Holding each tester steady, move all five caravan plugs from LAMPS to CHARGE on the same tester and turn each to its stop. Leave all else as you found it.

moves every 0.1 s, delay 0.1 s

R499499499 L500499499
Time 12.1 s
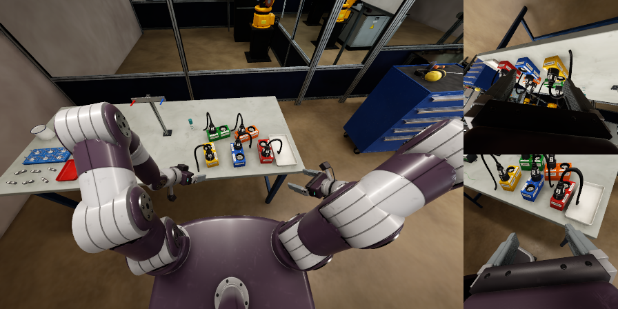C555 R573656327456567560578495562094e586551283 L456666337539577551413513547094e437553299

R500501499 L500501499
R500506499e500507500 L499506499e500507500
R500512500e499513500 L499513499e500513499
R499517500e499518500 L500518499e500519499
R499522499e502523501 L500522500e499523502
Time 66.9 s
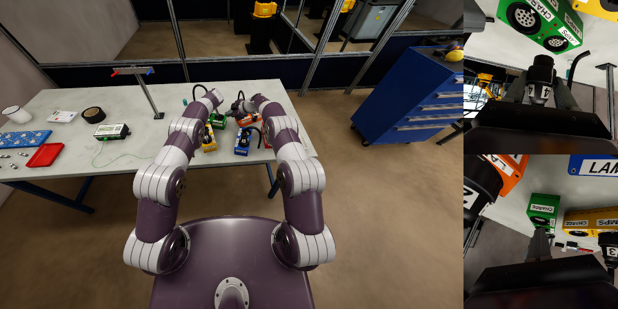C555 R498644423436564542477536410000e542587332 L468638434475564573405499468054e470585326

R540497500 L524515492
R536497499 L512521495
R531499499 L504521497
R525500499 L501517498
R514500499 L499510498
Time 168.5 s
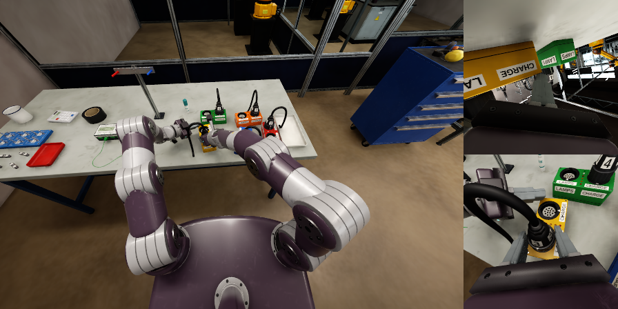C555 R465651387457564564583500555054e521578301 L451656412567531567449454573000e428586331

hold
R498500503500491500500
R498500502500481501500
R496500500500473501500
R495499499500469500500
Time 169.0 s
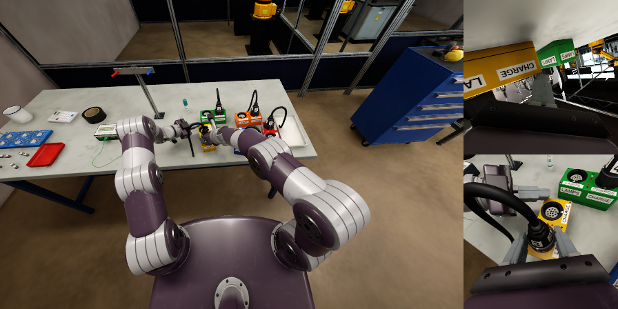C555 R465651388445563554570500571054e524581303 L451656412567531568448454572000e428586331

R495499499500467500500
R496499499500467501500
R498499499500472501500
R499500499500478501500
R499500500500487501500
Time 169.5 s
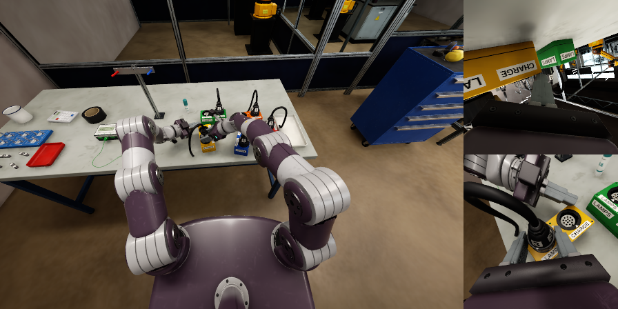C555 R464650386425564519524499597054e528587315 L451656412567531567448454573000e428586331

R499500500500495501512
hold
hold
hold
R500501501500502500500e500503497 Le500504502
R500501502500510500500
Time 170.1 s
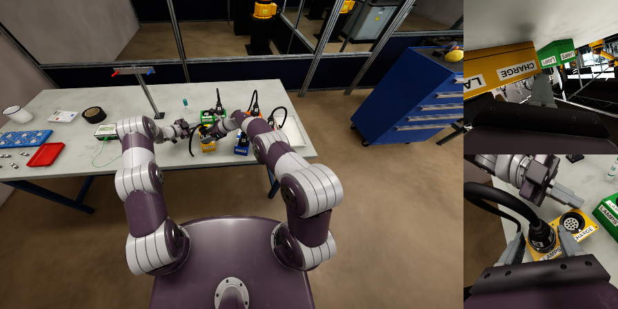C555 R464650386424563516520499598066e528589316 L451656412567531567448454573000e428586331

R500500503500519500500
R501500503499526500500
R502501503499531500500
R502501503500533499500
R502500503500532499500
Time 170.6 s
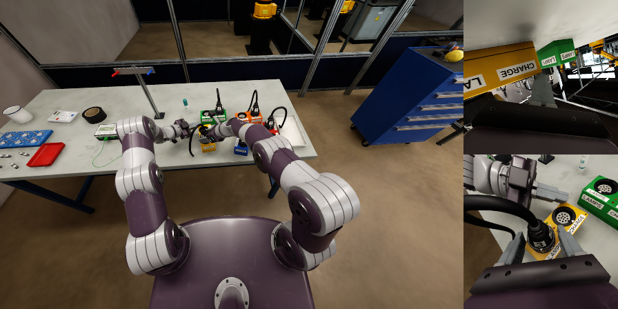C555 R464650387437563546560501580066e525582304 L451656412567531567449454573000e428586331

R502500503500529499500
R502501503500524499460
R501501502500514500460
R501500501500505500460
R501500501500501500490
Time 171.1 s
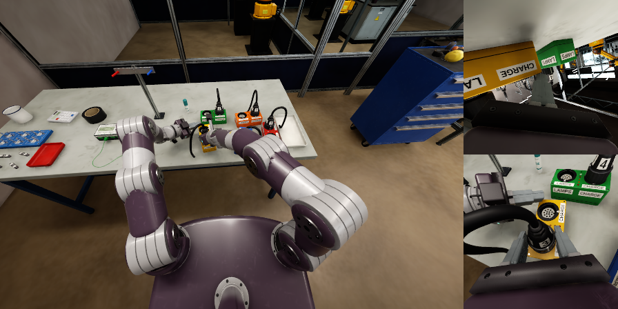C555 R465650388460563566586501551054e520577301 L451656412567531567449454573000e428586331

R501500501500499500490
R500500501500492500490
R499500500500484500500
R499499500500478500500
R499499500500475500500
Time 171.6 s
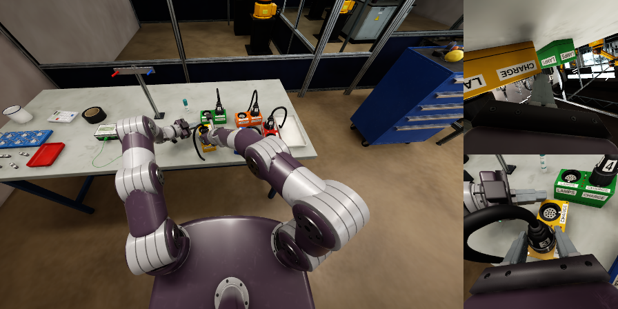C555 R464650388451563560577501563054e523580302 L451656412567531567448454572000e428586331

R499499499500474500500
R499499499500474500500
R499499499500476500500
R499499499500479500500
R499498499500481500500
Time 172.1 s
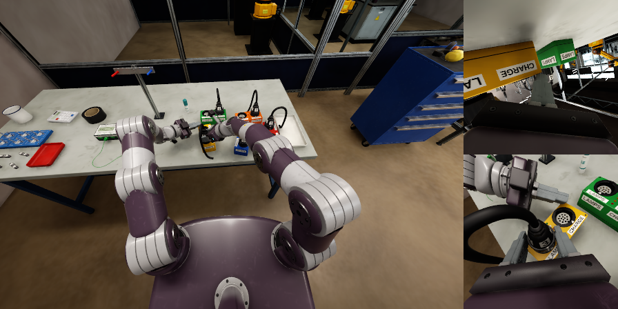C555 R464650387430564532541500591054e527586311 L451656412567531567448455573000e428586331

R499497499500483500500
R500496499500486500500
R500495499500488501500
R500495498500490501500
R500495499500493501500
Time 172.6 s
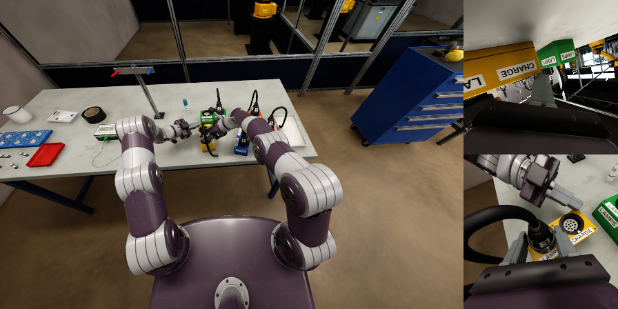C555 R464648386424564511514500599054e528590318 L451656412567531567448455573000e428586331

R500499500500499500500
R500500500500504500500
R500500500499504500500
hold
hold
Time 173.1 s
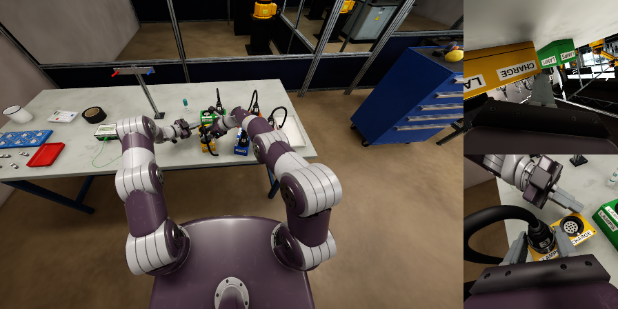C555 R464648386424564513516499599054e528589318 L451656412567531567449454573000e428586331

R500492500499501500500
R500482500500502500500
R500474501
R501472502 L502511499
R501480502499500500500e501492499 L501501498
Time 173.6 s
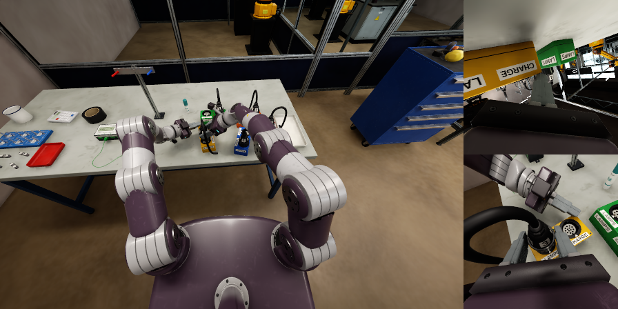C555 R464640386424564514517499598054e528583316 L451656412567531567449454573000e428586331

R500489502e500499499 L500489497
R500494502 L497481492498498501500
R500493502 L493477486498495499500
R499494505 L489480479497491497500
R499498509 L486484475497487496540
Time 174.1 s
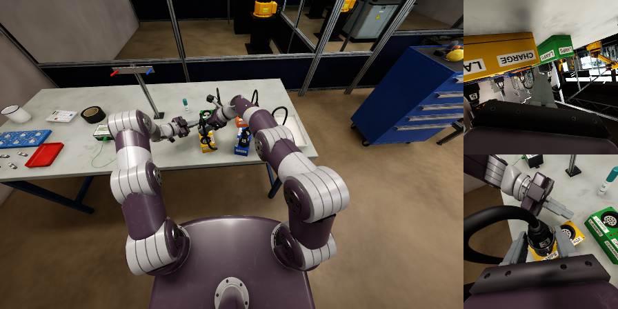C555 R464634387424564513517500599054e528583315 L449649407563534570444458571000e428574324

R499500510 L486487473496485495540
R499500509 L488489472496484495540
R499499508 L490491472496484495540
R499498508 L493492472496484494528
R499498509 L496495473496484494500
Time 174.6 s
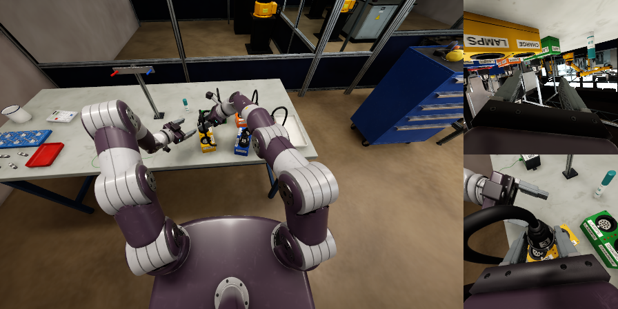C555 R462634392424564513517500599054e527586320 L442643393544534583422468554087e430561314

R499499509 L500498474496484494500
R499499509 L504502475496484494500
R499498509 L508504476495484495500
R499498509 L513506478495484495500
R499499509 L516508480496483494500
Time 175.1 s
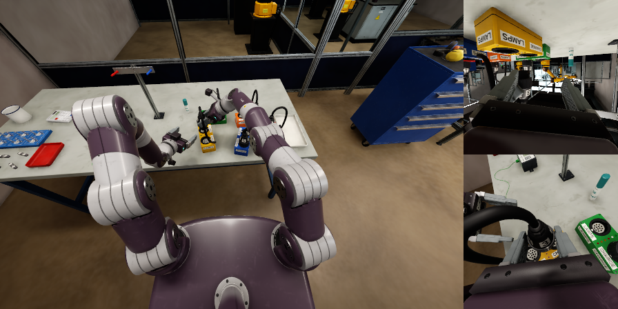C555 R461634398424564513517500599054e526590325 L444643379521538590407481530087e439555309

R499499509e497506509 L519510483496483494500
R499499509e498504509 L523512486496484495500e519501505
R498499508e498505509 L526514488496484495500
R498499508 L528515489496482495500
R500498506 L530515491496483495500
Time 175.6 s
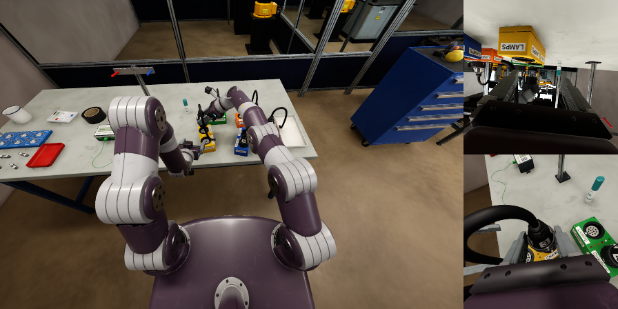C555 R460635403424564513517500599054e525595330 L455651372497544590400492501087e460557311

R501499503 L531515493496484495500
L527513493497486495500
R500498499 L521511494498489496500
L512506496
hold
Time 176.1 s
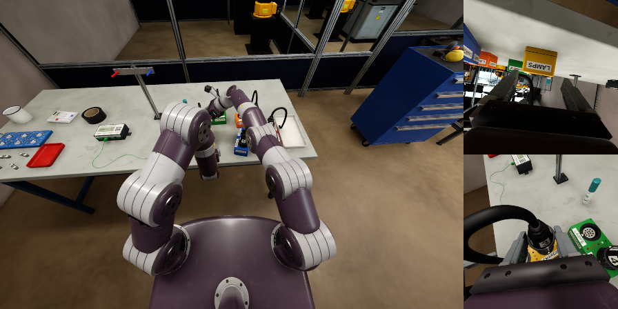C555 R460635405424564513517500598054e524596331 L468658369479549584403500476087e477562310

L500499499499500500500
hold
L500499499500500500500
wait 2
R500499497
R500498496 L499500499
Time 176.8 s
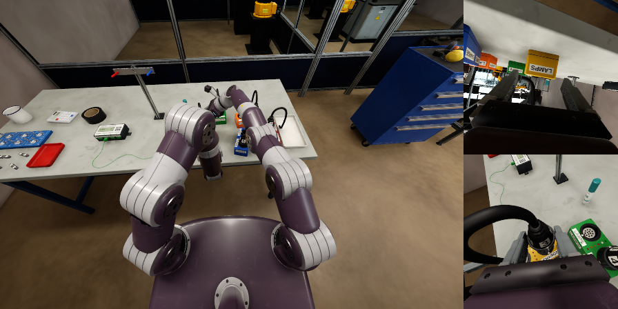C555 R460635405424564513517500598054e524596331 L468658369479550584403500475087e477561310

hold
hold
hold
L498503505
R501500498 L497507512500499500500
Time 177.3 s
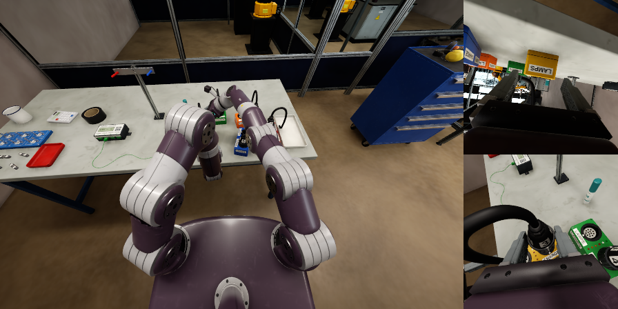C555 R459635404424564513517500598054e524595331 L468659369479550584403500476087e477561310

R501505498 L496509516
R500510499e500503500 L496510518500499499500
R500515499e499503501 L495510518
R500518498e499506501 L496509515
R501518498e500508501 L497507510
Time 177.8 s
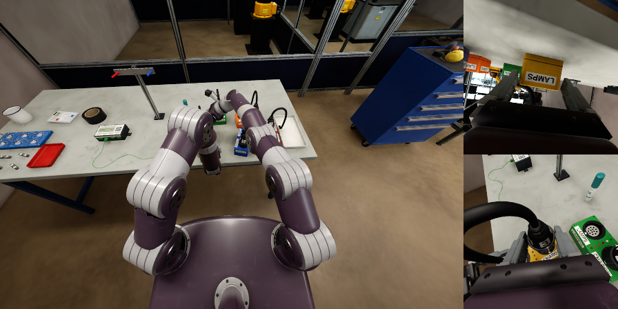C555 R459642404424564514517500598054e524597331 L465665379477550584404500474087e475568317

R501514498 L499504507
R501507498 L499501503
hold
hold
L501499499500500500460
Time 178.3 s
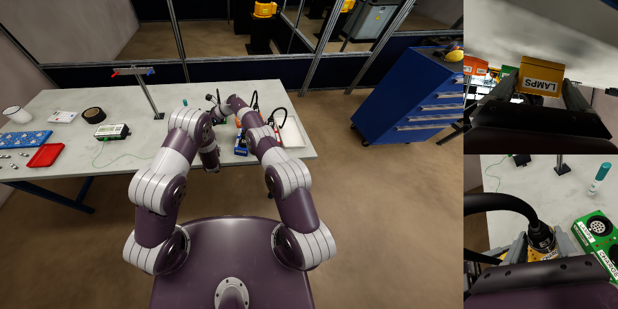C555 R460645404424564513518500598054e524598331 L464666381478550584403500474087e474570318

L501499500500500501460
L500499500500500500460
L500499500500500500490
L500499500500500500490
L500499499500500500490
hold
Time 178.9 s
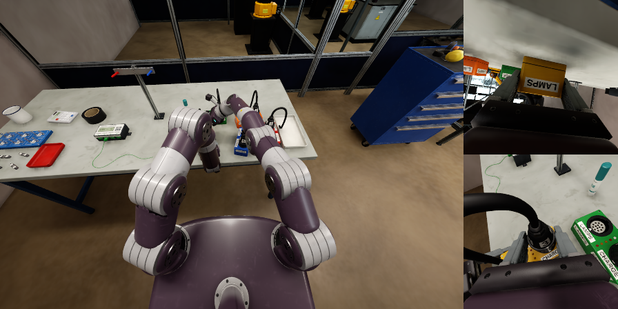C555 R460645404424564513518500598054e524598331 L465666381478550584403500474079e474570318

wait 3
R500500500
R499501501501501500500
R499502501
R500503500501501501500
R500505499 L500499500
